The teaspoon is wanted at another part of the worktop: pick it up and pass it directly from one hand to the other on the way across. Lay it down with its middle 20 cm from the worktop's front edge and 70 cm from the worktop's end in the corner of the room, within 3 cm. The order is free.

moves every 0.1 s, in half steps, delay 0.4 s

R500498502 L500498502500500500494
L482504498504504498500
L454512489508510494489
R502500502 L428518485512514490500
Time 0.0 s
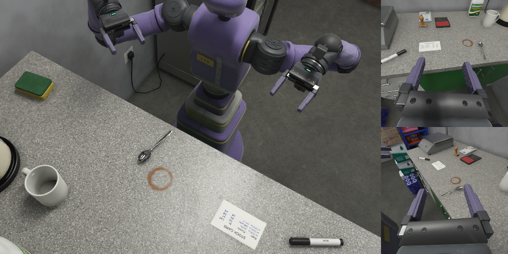C560 R470661398548517414413499451068e443706455 L567668365438528426425509566068e631692424

L412524485514516488494
L406528488514514490500
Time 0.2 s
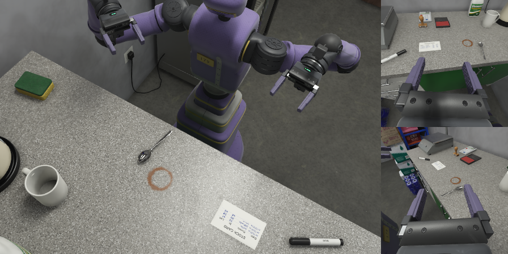C560 R470661398548517414413499451068e443706455 L566668364438529427426509567064e631690422

L406532492512512492494
L406534496510508492500e400530354
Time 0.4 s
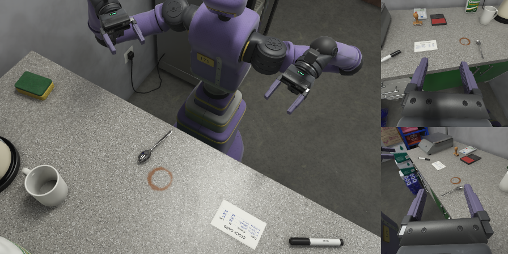C560 R470661398548517414413499451068e443706455 L558670362435535432430508571057e630686414

L406536498510504494495e390528380
L408540504508502496500e393518416
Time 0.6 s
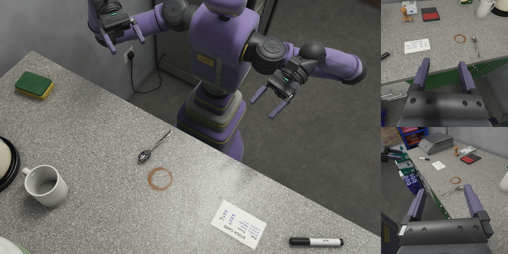C560 R470661398548517414413499451068e443706455 L547673360433542438434507575051e625684399

L410542509504500496494e397518436
L412542511504496498500e399518450
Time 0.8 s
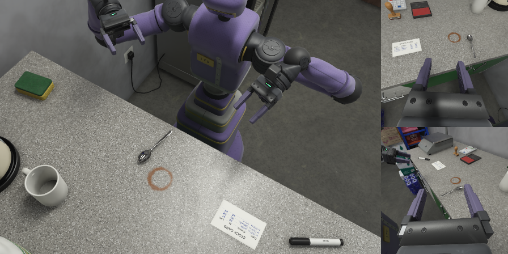C560 R470661398548517414413499451068e443705455 L537677359433546442437505578045e615687383

L414544513504494500500e401518464
L416546515502494502500
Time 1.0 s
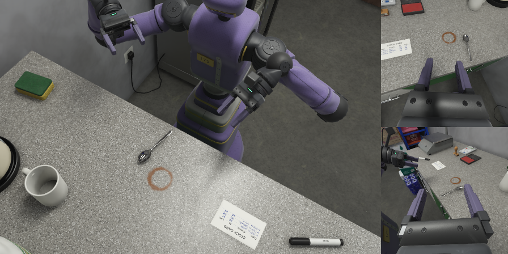C560 R470661398548517414413499451068e443706455 L526682359433550445438503578040e603689373

L418548517502492502500
L428544517500490502500
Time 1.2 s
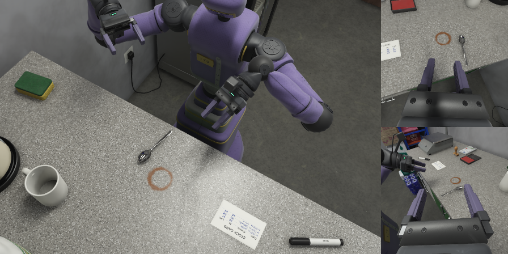C560 R470661398548517414413499451068e443706455 L516687359434551445437503577034e592691367

L444536515500490502500
L468524511500494502500
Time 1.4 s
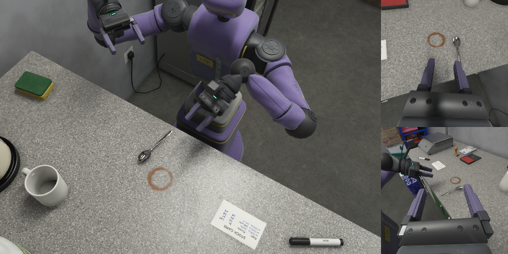C560 R470661398548517414413499451068e443705455 L506692360435551444435501576034e581693364

L490510506
hold
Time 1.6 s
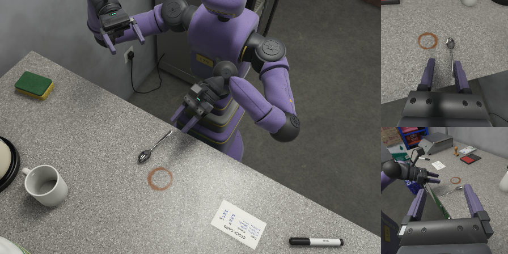C560 R470661398548517414413499451068e443705455 L498697362437551441432501573034e571695363

hold
hold
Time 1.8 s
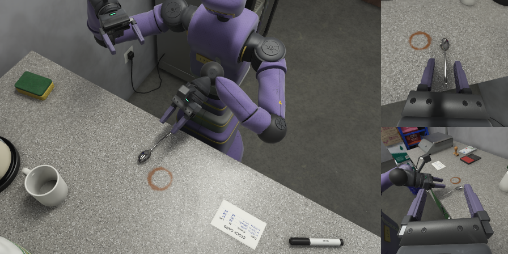C560 R470661398548517414413499451068e443705455 L493700363439551440430500571034e566697364

hold
hold
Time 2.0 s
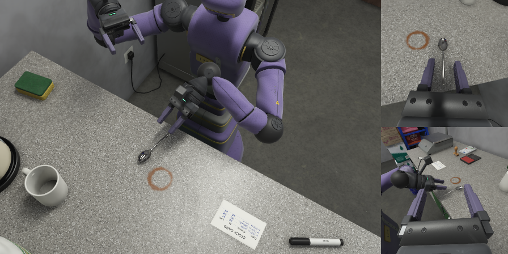C560 R470661398548517414413499451068e443705455 L493701363439551440430500571034e565697364

L506498500
hold
L504498502
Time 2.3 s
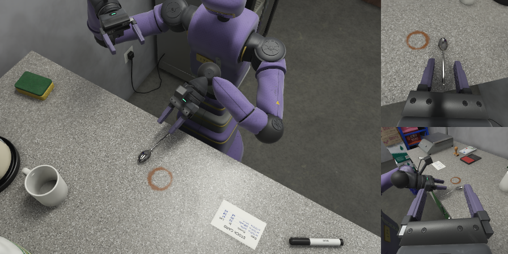C560 R470661398548517414413499451068e443706455 L493701363439551440430500571034e566697364

hold
hold
L490520492504494498488
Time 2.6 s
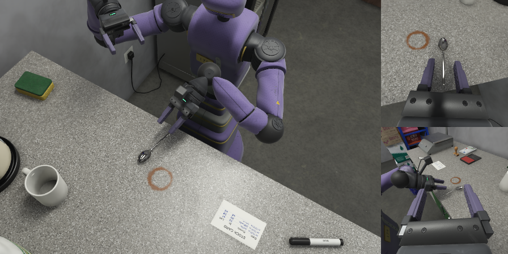C560 R470661398548517414413499451068e443706455 L493701363439551440430500571034e566697364

L478542482506488494500
L478550480506488494500
L482548484506492496500
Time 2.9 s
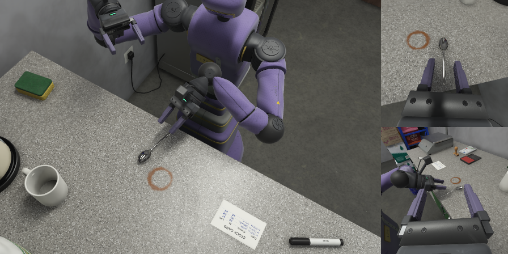C560 R470661398548517414413499451068e443706455 L493700363439551440430500571034e566697364

L488538488504494498500
R504498502 L494528492502496498500
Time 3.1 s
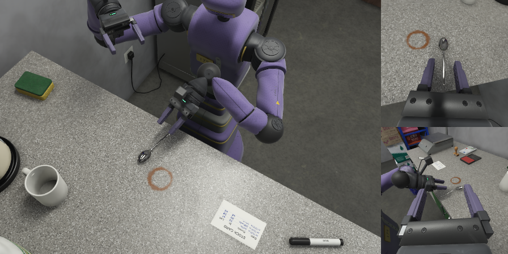C560 R470661398548517414413499451068e443706455 L491704362441553439428500569027e563699364

L498518496
L500512498
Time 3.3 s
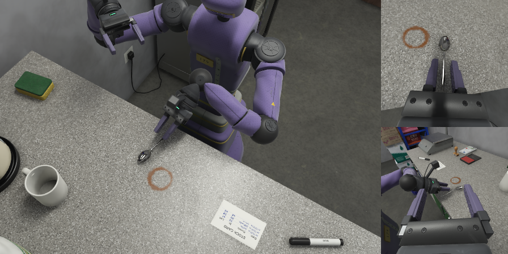C560 R470661398548517414413499451068e443706455 L489710359445556438425500566022e562702365

L502506498
hold
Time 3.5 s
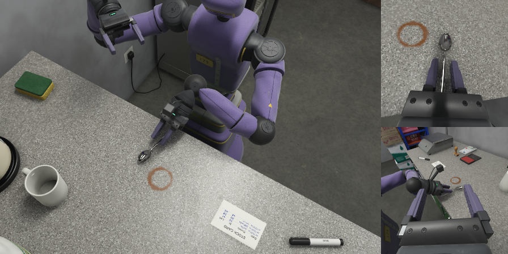C560 R470661398548517414413499451068e443705455 L487714358447557437424500565022e561703365

hold
hold
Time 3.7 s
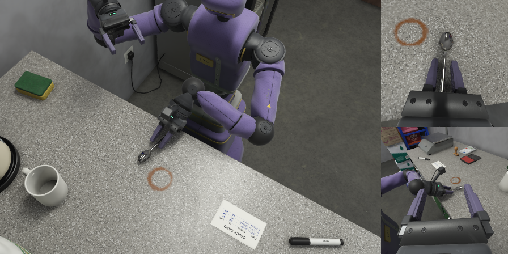C560 R470661398548517414413499451068e443705455 L487715358447557437424500564022e561704366

L502498502500500500497
hold
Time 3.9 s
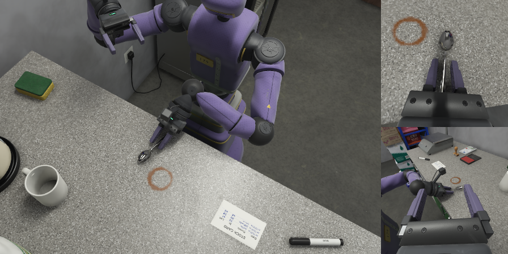C560 R470661398548517414413499451068e443705455 L487716357447557437424500564022e561704366

hold
L504500502500500500497
hold
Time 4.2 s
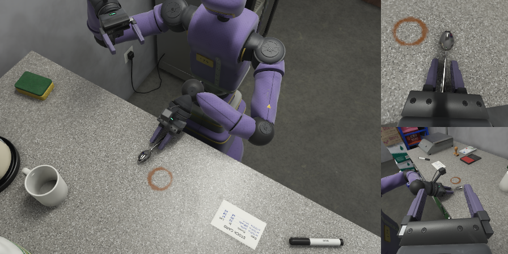C560 R470661398548517414413499451068e443706455 L487716357447557437424500564022e561704366

L502498500500500500497
L502498500
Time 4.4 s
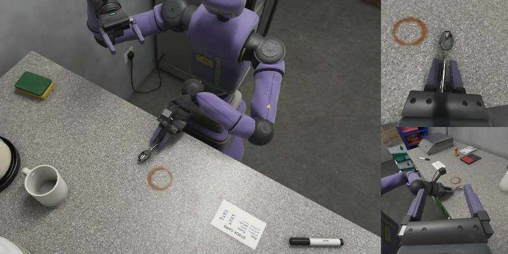C560 R470661398548517414413499451068e443706455 L487716357447557437424500564019e561704366

L502498502500500500497
hold
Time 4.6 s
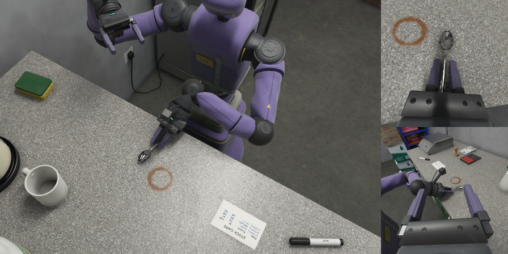C560 R470661398548517414413499451068e443706455 L487716357447558437424500564016e561704366

L504498500500500502497
hold
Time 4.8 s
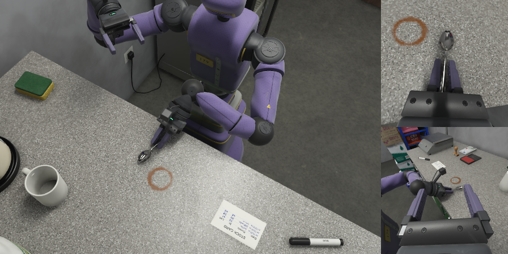C560 R470661398548517414413499451068e443706455 L487716357447558437424500564013e561704366

hold
hold
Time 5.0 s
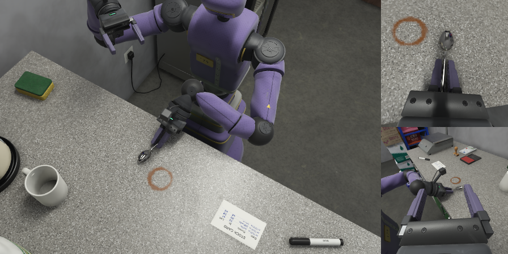C560 R470661398548517414413499451068e443706455 L487716357447558437424500564010e561704366

hold
R502506494500496504500 L504482504500504500500
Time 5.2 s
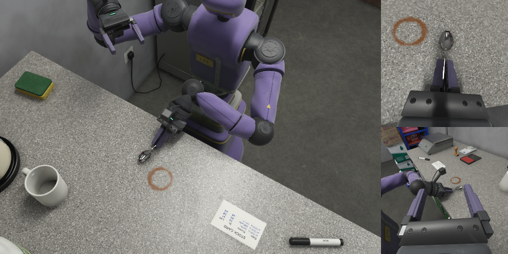C560 R470661398548517414413499451068e443706455 L487716357447557438424500564006e561704366

R500516486500492508495 L506464504500512498500
R498522480502488512500 L508456504498520498500
R498526476504486516493 L508454504496524500500
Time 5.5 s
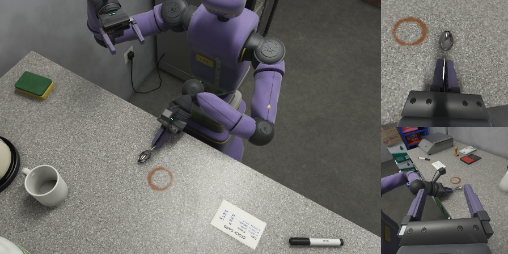C560 R470661398548517414413499451068e443706455 L487716357447557437424500564006e561704366

R498526474502486516500 L508456500496530498500
R498526474502486516500 L508460498494534498500
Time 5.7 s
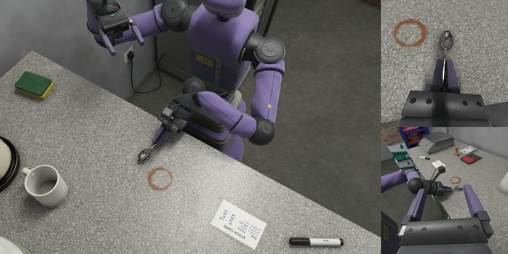C560 R469662396550518416415496448068e443706454 L487712358445558440426500568006e562702365

R498528474502486516500 L510468498492536498500e540482497
R500528474502486516495 L510474498492536498500
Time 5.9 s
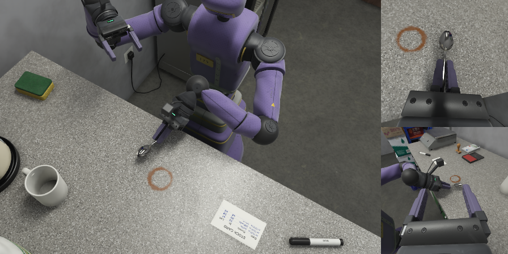C560 R469665394554522419418492443061e444707452 L488707358440557444433501574006e565700364

R500528474504484516500 L508480496492536498500
R500528472504484518500 L508484496492536498500
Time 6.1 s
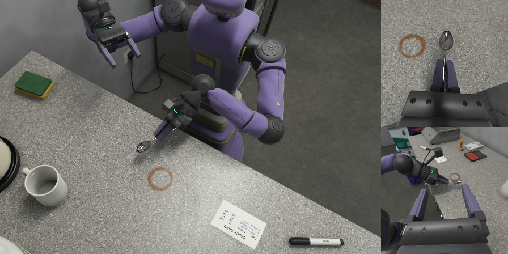C560 R468669390557526422422487439061e444707450 L488703358434557452443504582006e569698364

R502526472502486518500 L510486496490536500500
R506528472502486516496 L510490496490534500500
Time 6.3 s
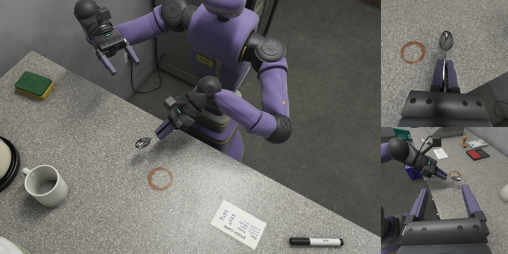C560 R468672387560530425427483434056e445707448 L489700357428556459455507589006e573696364

R508530470502486516500 L510492496490534500500
R511530466502486516497 L510492496490536500500
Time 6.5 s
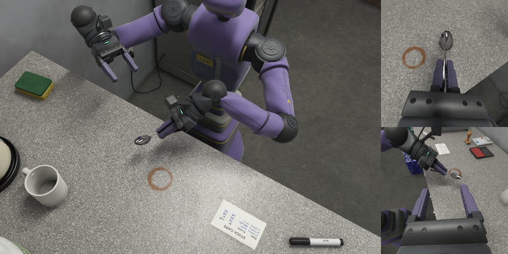C560 R468675384562535430432479429056e446706445 L490699357424556468468510594006e576695364

R517532462500484516500 L510494496490536500500
R521534460500486514500 L510494498490536500500
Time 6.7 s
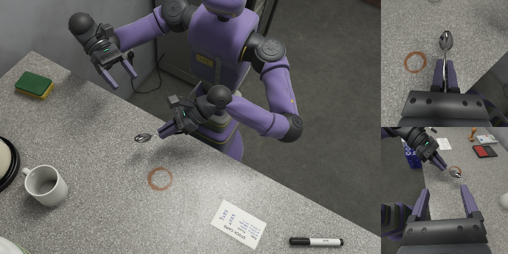C560 R468678381564539434438476426052e447706442 L491697356420555476481514597006e579695364

R529532460502488512500 L510496498488536500500
R535530463502490510496 L510496498488534502500
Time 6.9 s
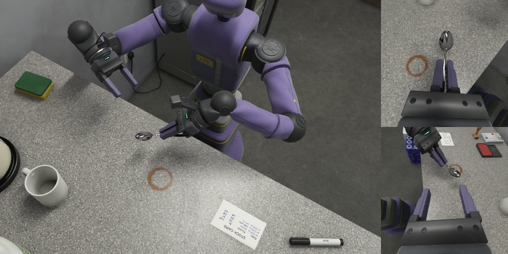C560 R469682377565543438444472422049e448705439 L492697355417555486495518598006e581695364

R539528465500494508500 L510498498488534502500
R539524469500498506497 L510498500488534502500
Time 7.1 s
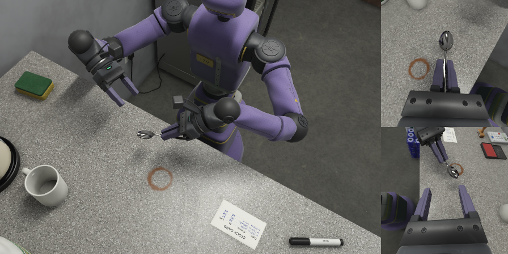C560 R471686372566547442450469419049e450705436 L493696355416554495508521597006e582696365

R534518475500498502500 L510500500490530502500
R530514480 L508498502492524500500
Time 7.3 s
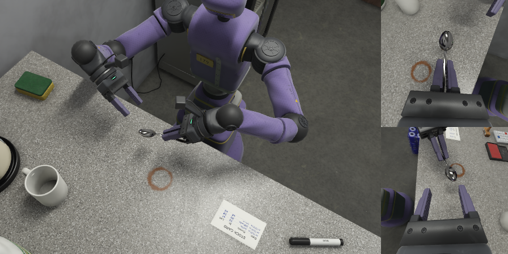C560 R475690367567550445455468416045e452705432 L494696354416554504521526594006e582696365

R524510486 L504498502496512500500
R520508492
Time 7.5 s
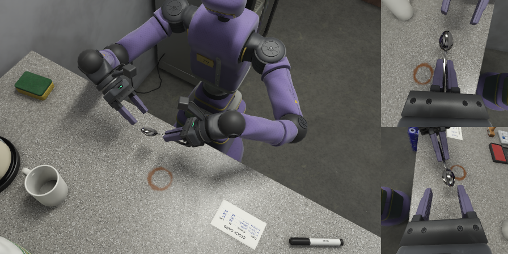C560 R480693363566552446457467416042e454706430 L495696354417554512533530590006e581697365

R514506494
R512504494
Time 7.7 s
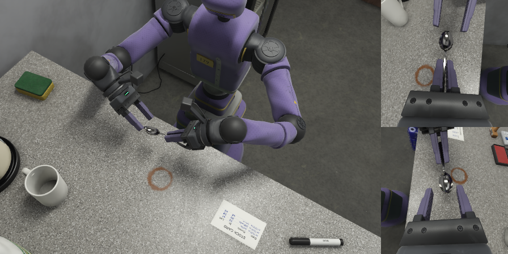C560 R483694361567552446458467416042e455707428 L496696354418554519541532585006e580697364

R510502496
R508502498
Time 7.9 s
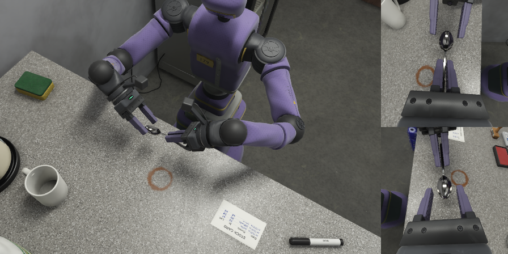C560 R485695359567552446458467416042e456708427 L496696354418554520542533585006e580697364

hold
hold
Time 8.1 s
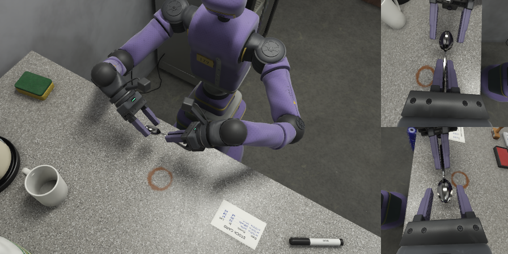C560 R486696358567552446457467416042e457708427 L496696354418554520542533585006e580697364

hold
hold
